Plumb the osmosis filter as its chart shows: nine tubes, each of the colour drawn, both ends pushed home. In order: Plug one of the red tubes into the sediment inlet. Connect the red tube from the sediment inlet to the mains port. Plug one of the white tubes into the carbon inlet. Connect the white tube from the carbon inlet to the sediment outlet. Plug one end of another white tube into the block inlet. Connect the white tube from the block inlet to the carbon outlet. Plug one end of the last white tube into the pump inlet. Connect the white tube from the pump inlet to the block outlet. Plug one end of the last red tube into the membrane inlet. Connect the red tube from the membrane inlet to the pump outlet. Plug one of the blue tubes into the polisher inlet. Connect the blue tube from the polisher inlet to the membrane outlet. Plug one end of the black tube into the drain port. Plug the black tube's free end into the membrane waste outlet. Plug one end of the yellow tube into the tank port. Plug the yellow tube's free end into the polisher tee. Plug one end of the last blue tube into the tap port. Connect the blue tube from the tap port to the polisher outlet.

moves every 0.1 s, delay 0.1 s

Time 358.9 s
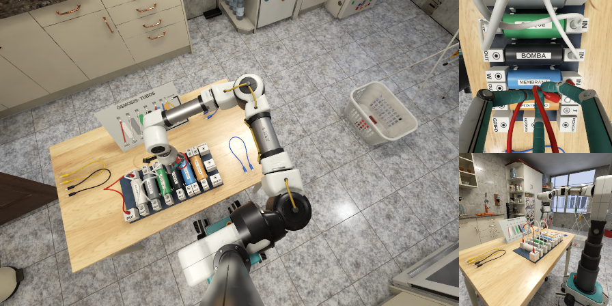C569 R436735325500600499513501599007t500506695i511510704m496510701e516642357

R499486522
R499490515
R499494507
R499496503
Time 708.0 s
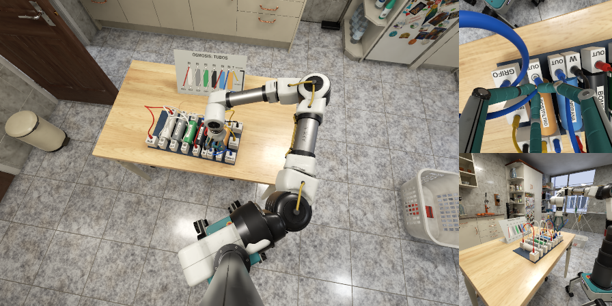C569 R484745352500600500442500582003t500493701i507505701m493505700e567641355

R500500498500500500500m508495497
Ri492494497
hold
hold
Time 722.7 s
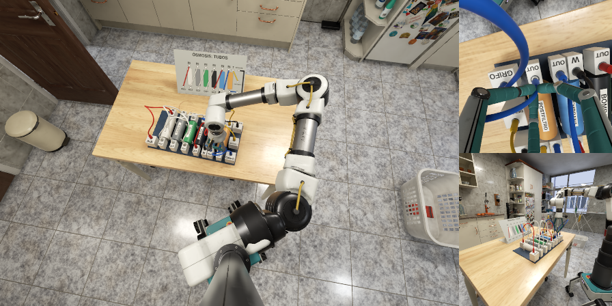C569 R484749352500600500442500581001t500494699i507505700m493500699e566642355

R501506498
R501509498
R501510499
R501509499
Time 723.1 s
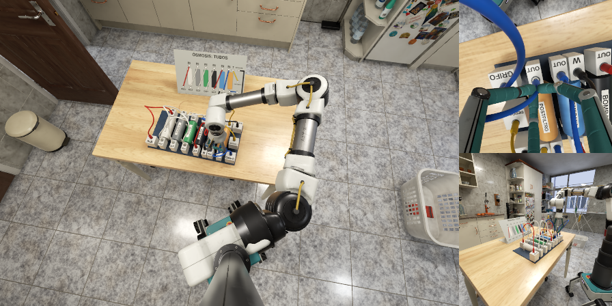C569 R485750352500600500442500582001t500494699i507505700m493500699e566643355

hold
hold
R500508500t500522490i470481484m529487485
R501511500t500524489i468480483m532485484
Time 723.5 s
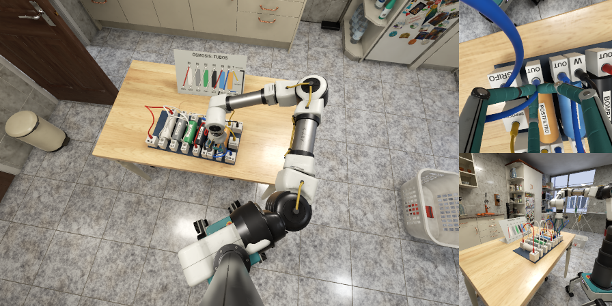C569 R485751352500600500442500582001t500494699i507505700m493500699e566644356

R501513500t500525489
R502514500
R502514500m532485483
hold
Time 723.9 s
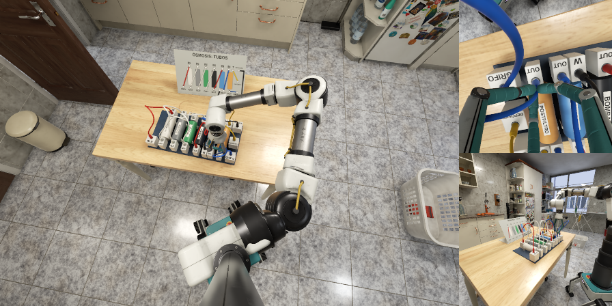C569 R484752353500600500442500582001t500495699i506505699m494500699e566644357

Ri468480483m532485484
hold
R501509501
hold
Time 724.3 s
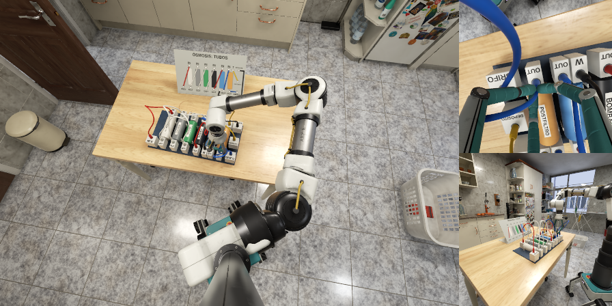C569 R485753353500600500442500581001t500494699i506505699m494500698e566645357

R501505501
R501497501
R501494501
R501494500
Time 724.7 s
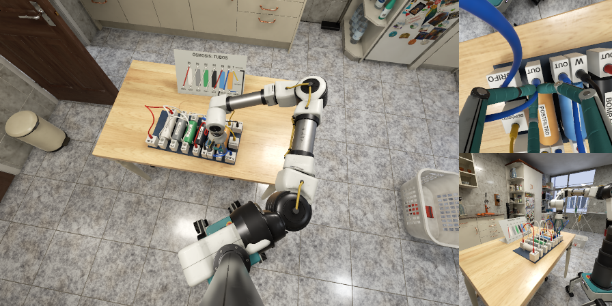C569 R485752353500600500442500581001t500494699i507505699m494500699e566645356

R500499500
R500504500i467480482
R500505500
R500502500
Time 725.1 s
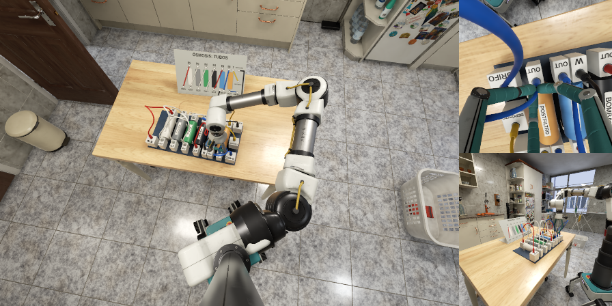C569 R485752352500600499442500581001t500494699i507505700m494500699e567644356

R500499500t500522490i471482484m529487485
Rt500511495i484489492m516495493
Rt500497499i499499498m500504499
Rt500493501i505502500m495507501
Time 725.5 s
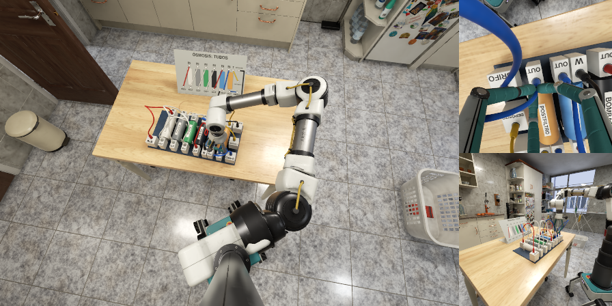C569 R485752352500600500442500581001t500494699i507505699m493499699e567644356

Rt500492501i506503500m494509501
Rt500492501i505503501m495509501
R500499499t500495501i502501501m498502501
Rm500499500
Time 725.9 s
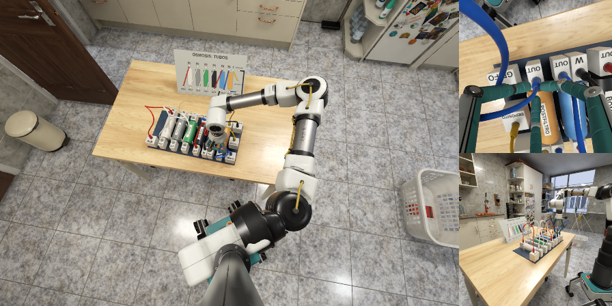C569 R485752352500600500442500582017t500485699i513507699m488509699e567644355

R500495499t500495500i502501500m498500500
R500488499
R499478499t500496500e507488497
R499468498
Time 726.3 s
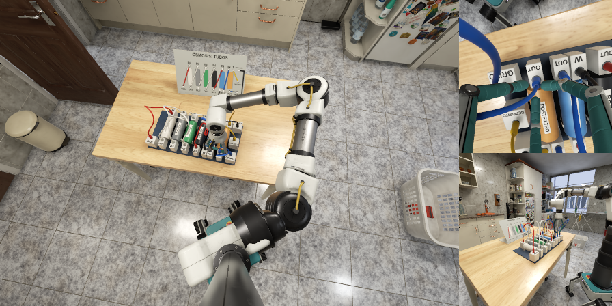C569 R485750352500600500442500581022t500480699i514508700m486508699e567644355

R498460498t500499500
R498456498t500501500
R499454500
R499454500t500502500
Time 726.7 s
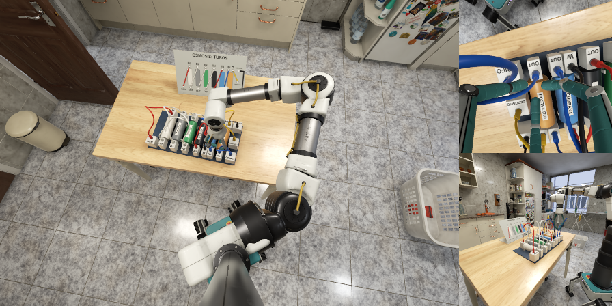C569 R485738353500600500442500582023t500480700i515508700m485509700e569639354

R498459500e508482494
R499468499t500501500
R499478498
hold
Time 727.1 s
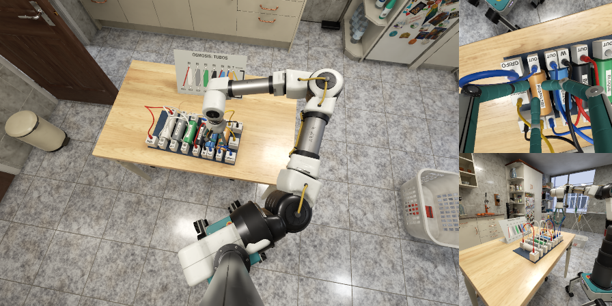C569 R485724353500600500442500581021t500483700i515508700m485509700e571632352

hold
hold
hold
hold
R499486500t500495500i505503500m495503500
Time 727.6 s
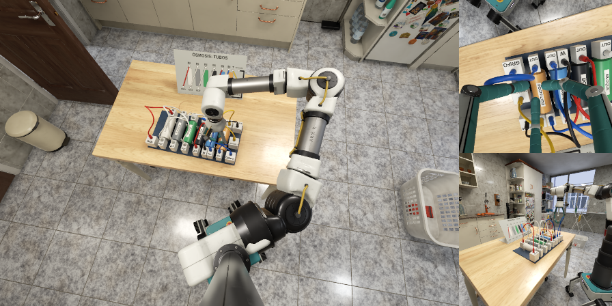C569 R484724353500600500442500581021t500483700i515508700m485509700e571632352

R499473501t500489500i510506500m490505500
R499456502t500485500i513508500m486508500
R500448502t500499500i501501500m499500500
R507446501500502500500t500499500i501501500m499501500e513482490
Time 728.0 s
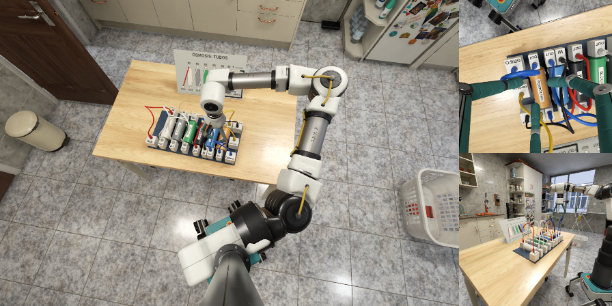C569 R484715354500600500442500581046t500470700i525515700m474515700e572629351

R516451500500505500500t500496500i504502500m496502500e521485487
R531461497500509500500t500487500i511506500m489507500e535492482
R545472494500513500500t500484500i515508500m485508500e546502477
R559482492500516499500t500487500i512507500m488507500e557511471
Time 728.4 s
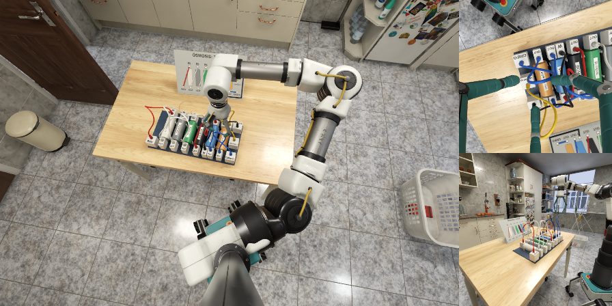C569 R491700354500600500447500585059t500464700i531518700m469518700e578624347

R567488490500518499500e564520465
R572492489500520499500e566527459
R572494489500520500500e563533455
R566495489500519499500
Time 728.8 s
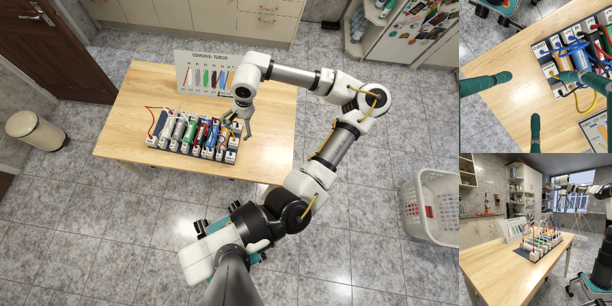C569 R513696351499600500467499594080t500453700i540523700m460523700e597629336

R557496490499516499500
R543496492499512499500
R530497494500509499500
R516497497500505499500
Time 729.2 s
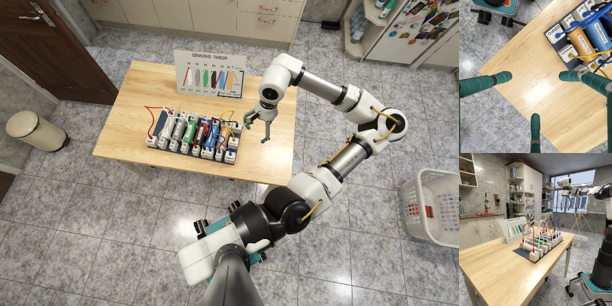C569 R531695349499600500484500599080t500453700i540523700m459523700e612640323

R507498498
hold
hold
hold
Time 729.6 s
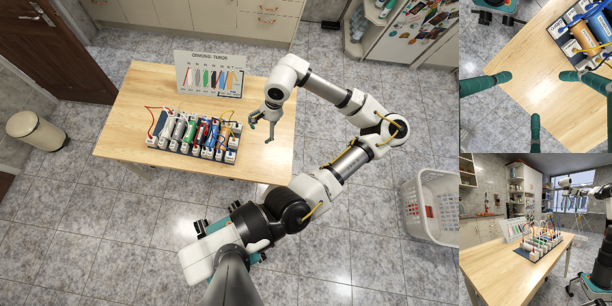C569 R534695348500600500487500599080t500453700i540523700m459523700e615643320

hold
hold
hold
hold
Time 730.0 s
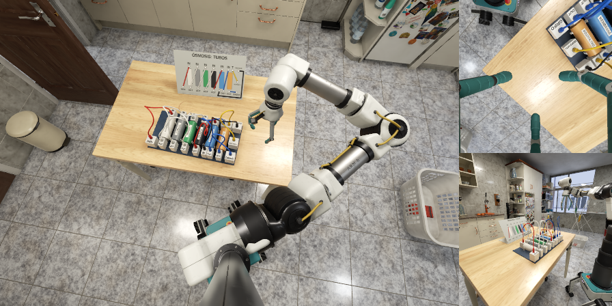C569 R534695348500600500487500599080t500453700i540523700m459523700e615643320

hold
hold
hold
hold
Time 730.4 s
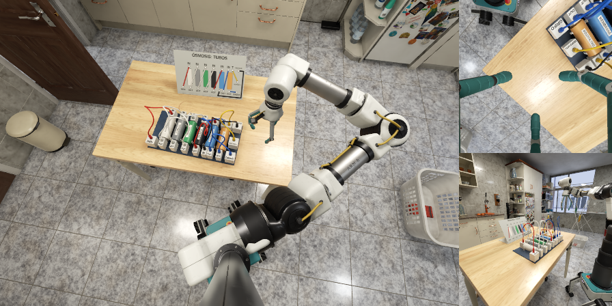C569 R534695349500600500487500599080t500453700i540523700m459523700e615643320

done
